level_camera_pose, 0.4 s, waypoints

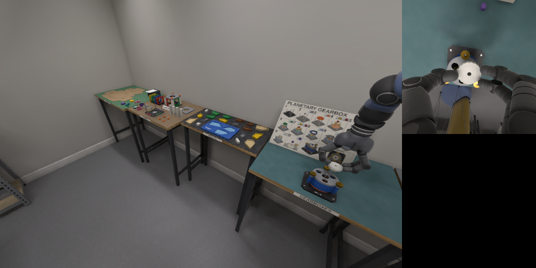R 606 484 458, -1 100 0, 83 0 -55, 40, tips 0 -32 159, 15 31 160, -15 30 160. Base. Camera 614, 0 56 83, 100 1 0
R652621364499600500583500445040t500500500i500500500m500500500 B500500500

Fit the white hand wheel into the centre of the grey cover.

R647621363500600499600500497025t500505498i500496498m500496499
